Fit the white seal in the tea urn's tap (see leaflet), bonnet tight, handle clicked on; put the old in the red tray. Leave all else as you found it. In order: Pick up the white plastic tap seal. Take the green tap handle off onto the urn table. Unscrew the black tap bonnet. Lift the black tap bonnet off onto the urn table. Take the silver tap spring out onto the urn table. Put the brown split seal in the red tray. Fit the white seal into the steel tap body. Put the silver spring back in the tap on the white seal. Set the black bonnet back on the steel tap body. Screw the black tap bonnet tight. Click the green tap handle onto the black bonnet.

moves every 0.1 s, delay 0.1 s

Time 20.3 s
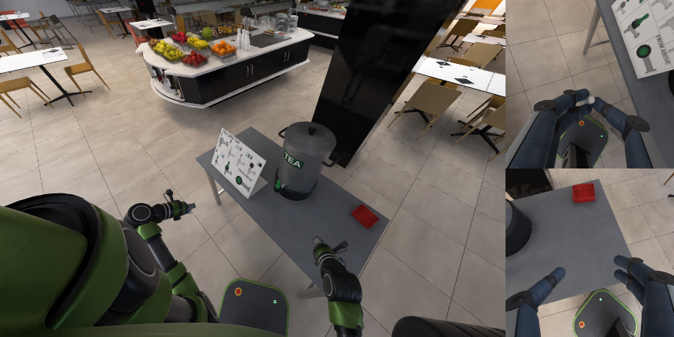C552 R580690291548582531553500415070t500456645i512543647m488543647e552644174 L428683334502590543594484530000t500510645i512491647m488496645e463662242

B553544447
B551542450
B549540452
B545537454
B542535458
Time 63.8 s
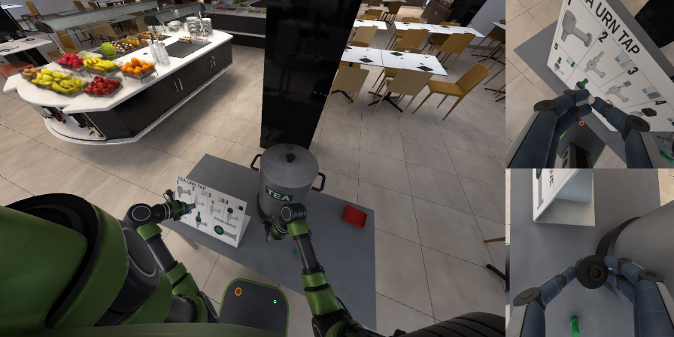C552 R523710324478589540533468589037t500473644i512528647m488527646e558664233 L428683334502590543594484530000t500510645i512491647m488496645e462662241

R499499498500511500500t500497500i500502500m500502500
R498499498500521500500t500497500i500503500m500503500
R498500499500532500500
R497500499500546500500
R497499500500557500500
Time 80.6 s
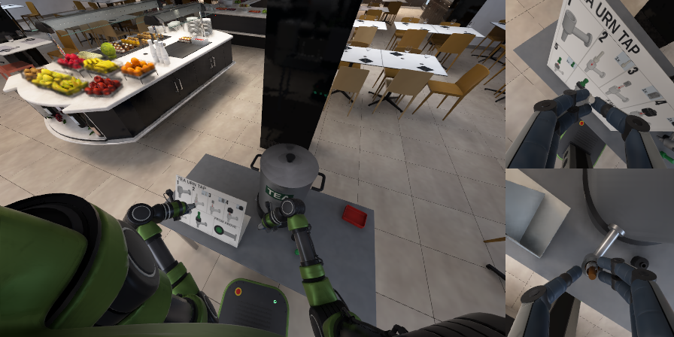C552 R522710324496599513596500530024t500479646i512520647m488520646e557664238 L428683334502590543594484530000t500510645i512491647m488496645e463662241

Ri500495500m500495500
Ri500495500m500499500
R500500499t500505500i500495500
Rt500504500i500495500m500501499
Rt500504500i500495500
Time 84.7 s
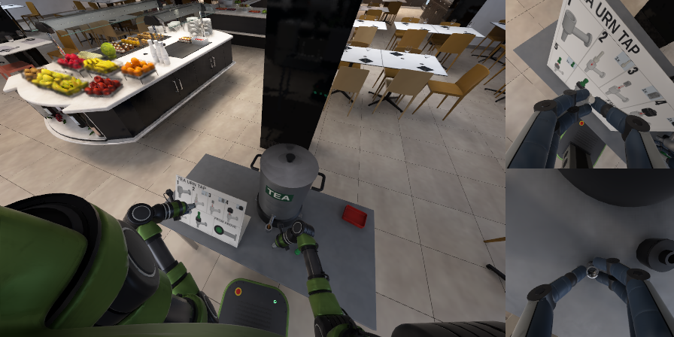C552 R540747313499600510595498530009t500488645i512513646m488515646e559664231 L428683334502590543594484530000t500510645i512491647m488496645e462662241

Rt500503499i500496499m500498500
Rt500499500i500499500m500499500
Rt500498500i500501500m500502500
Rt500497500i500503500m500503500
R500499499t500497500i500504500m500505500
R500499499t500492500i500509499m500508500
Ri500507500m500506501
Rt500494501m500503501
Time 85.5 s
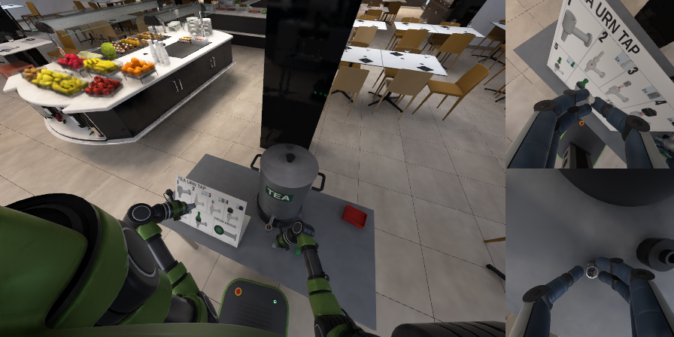C552 R540747313499600510595498530022t500481645i512519646m488521646e559664231 L428683334502590543594484530000t500510645i512491647m488496645e462662241

hold
Rt500498500
Rt500499500
R500498499
R500496499m500501500
R500492499
R500485499
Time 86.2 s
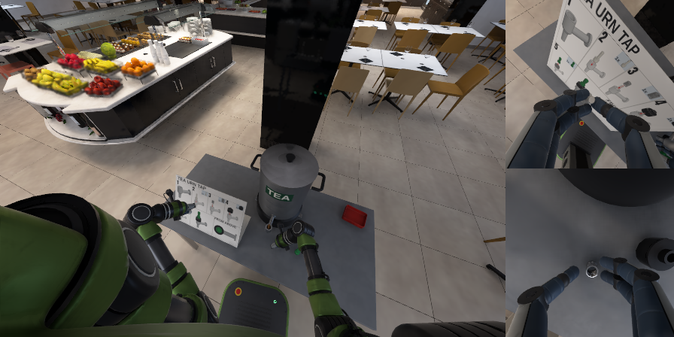C552 R540746313499600510595498530029t500476645i512523647m488523647e559664230 L428683334502590543594484530000t500510645i512491647m488496645e462662241

R499476498502501502500
R496465496503503504500
R493454493506506507500
R488445493507509509500
R484440494509512509500
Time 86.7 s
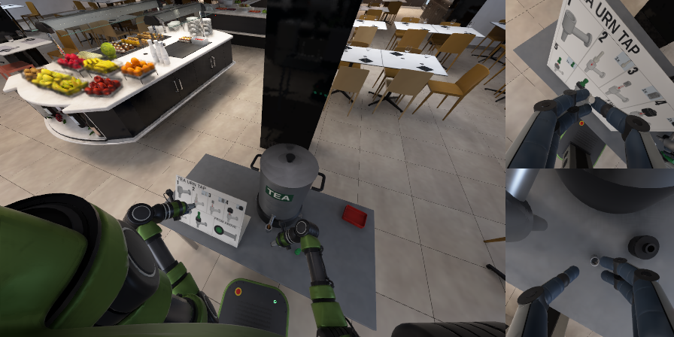C552 R538733312495599514597501526030t500476645i512523647m488523647e559664224 L428683334502590543594484530000t500510645i512491647m488496645e462662241

R478439500510515508500
R473442507511518506500
R470449515512520506500
R470457521512521506500
R476468522511518507500
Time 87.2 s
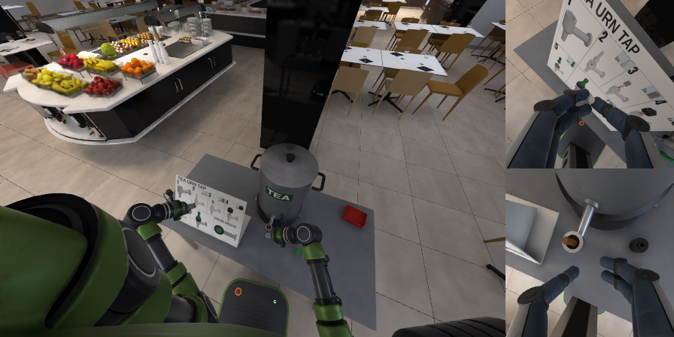C552 R528709315491595531600509503030t500476645i512523647m488523647e560662213 L428683334502590543594484530000t500510645i512491647m488496645e462662242

R483477520509514506500
R491486514506509505500
R496492508
hold
hold
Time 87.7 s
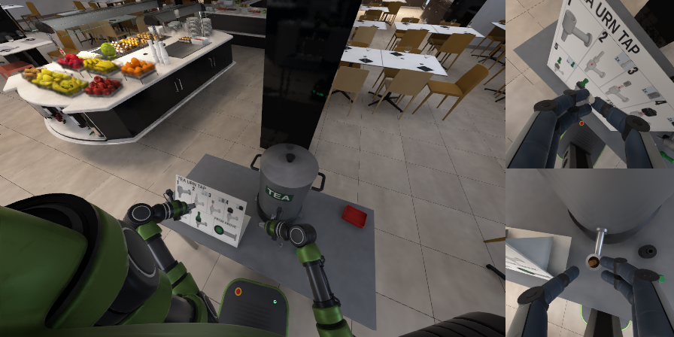C552 R522701322491590542598516487030t500476645i512523647m488523647e563662212 L428683334502590543594484530000t500510645i512491647m488496645e462662241

hold
R499504500t500504500i500496500m500495500
R499509501501501500500t500504499i500497499m500496499
R499516502t500514496i500489497m500489497
R499520502t500503499i500498499m500497499
R500519501t500510497i500492498m500491498
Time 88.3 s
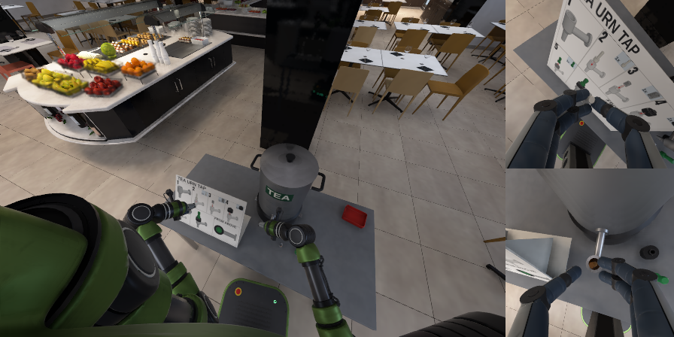C552 R522703323491590543598516487020t500481644i512519646m488519646e563662212 L428683334502590543594484530000t500510645i512491647m488496645e462662241

R500513501t500496502i500503501m500503501
R500507500t500496502
Ri500504502m500504502
Rm500502501
hold
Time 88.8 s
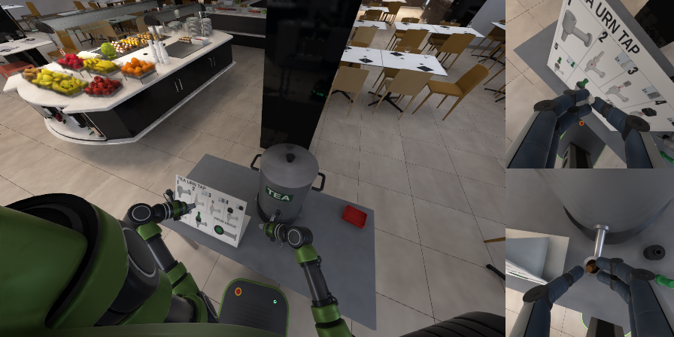C552 R522709323491590543598516487018t500482645i512518646m488517646e563662213 L428683334502590543594484530000t500510645i512491647m488496645e462662241

hold
Rt500504500i500496500m500497500
Ri500495500m500496500
Rt500504500i500495500
Rt500504500i500495500m500496500
Rt500504500i500495500m500496500
Rt500504500i500495500m500496500
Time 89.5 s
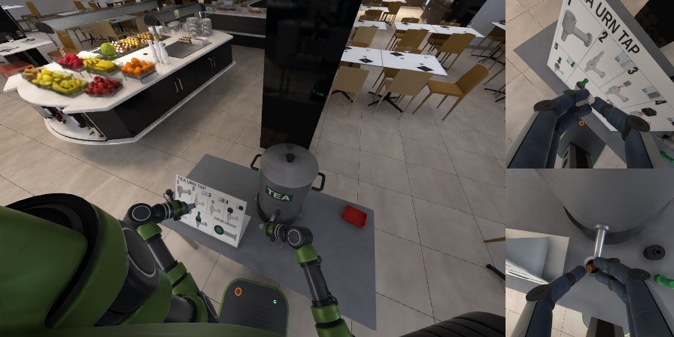C552 R522709323491590543598516487011t500486645i512513647m488514646e563662213 L428683334502590543594484530000t500510645i512491647m488496645e462662242

Rt500505500i500495500m500495500
Rt500500501i500499500
Rt500499500m500496500
Rm500495500
hold
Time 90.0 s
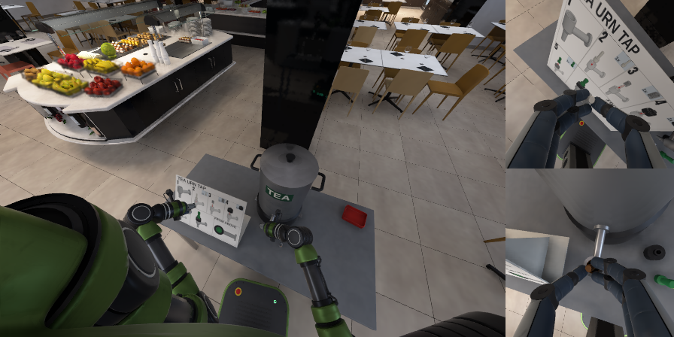C552 R522709323491590543598516487004t500488646i512510647m488509646e563662213 L428683334502590543594484530000t500510645i512491647m488496645e462662241

Rt500505498i500496498m500499499
hold
R500497499
R500494499i500496499
R500488499
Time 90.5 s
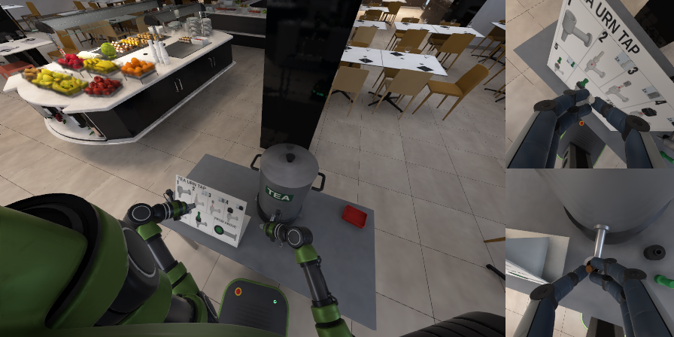C552 R522709323491590543598516487001t500490645i512510647m488506646e563662213 L428683334502590543594484530000t500510645i512491647m488496645e462662241

R501484499
R502480499i500495498
R505477500500501500500
R514479501500503500500
R525484502500506499500
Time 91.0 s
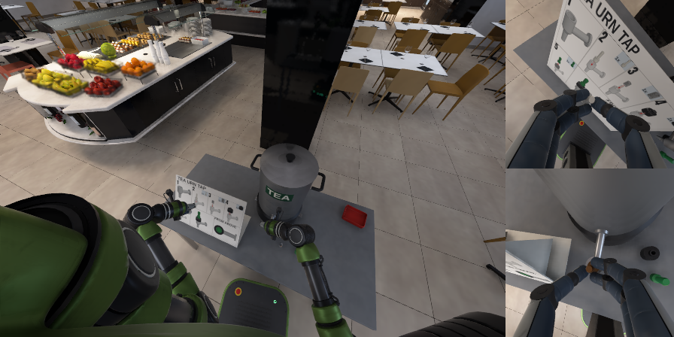C552 R522702323491590543598516486001t500490645i512510647m488506646e563662213 L428683334502590543594484530000t500510645i512491647m488496645e462662241

R541492503501510499500
R554498505501513499500i500495498
R563503506501514499500
R568507507500514499500t500504499i500494498m500499500
R569510509500513499500t500505499
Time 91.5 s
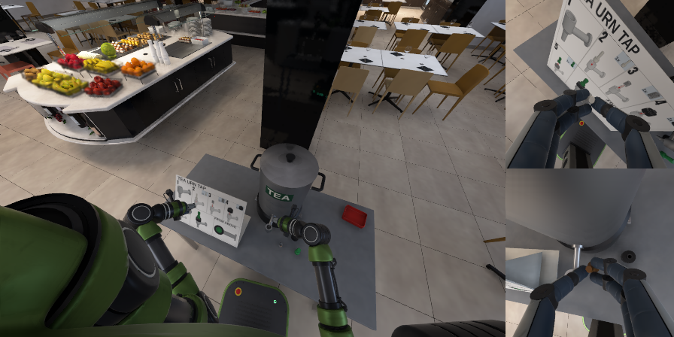C552 R540699325497590544595516473001t500490645i512510647m488506646e559662210 L428683334502590543594484530000t500510645i512491647m488496645e462662242

R570511510499512499500t500505498i500493497m500498499
R570513511499511499500t500505498
R570513511499510500500t500505498i500492497m500498499
R569515511499510500500
R569515511499510500500
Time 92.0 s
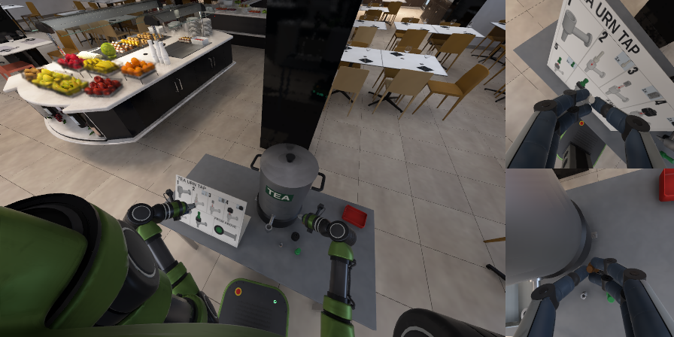C552 R569704330505590543589516457000t500491645i512510647m488505645e554663217 L428683334502590543594484530000t500510645i512491647m488496645e462662241

R568518512500510499500
R568519512501510499500
R567521513502510499500
R566522513502510500500
R566522514502510500500
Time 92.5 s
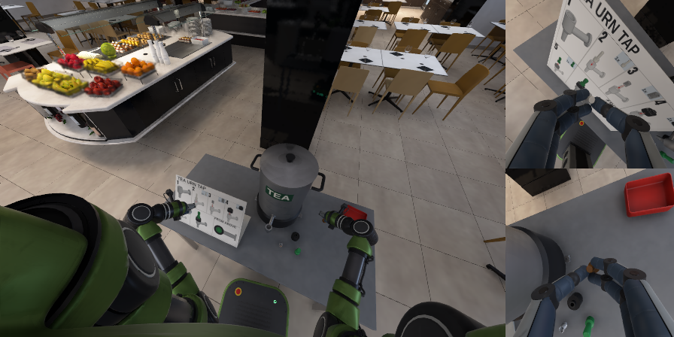C552 R599711335510590543582517445000t500491645i512510647m488504645e558664230 L428683334502590543594484530000t500510645i512491647m488496645e462662241

R566522514502510500500
R565521515501510499500
R565520517500511499500
R564519519499512499500
R563518520499512500500
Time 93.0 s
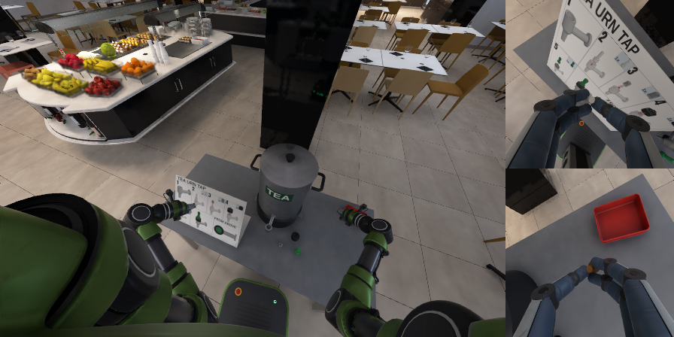C552 R627721342516589543573518434000t500491645i512510647m488504645e572662245 L428683334502590543594484530000t500510645i512491647m488496645e462662241

R560517519499511500500
R554515518499510500500
R542511514499508499500
R528507509499506499500
R515503504
